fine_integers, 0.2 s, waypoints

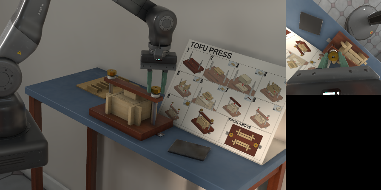R 524 -111 154, 0 0 -100, -90 43 0, 32. Camera -157 -1283 698, 44 81 -39, 89 -45 7
52387,-11146,15363,-16728,26577,-13,3188

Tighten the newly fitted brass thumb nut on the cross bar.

52397,-11158,15458,-10275,29688,-6,8
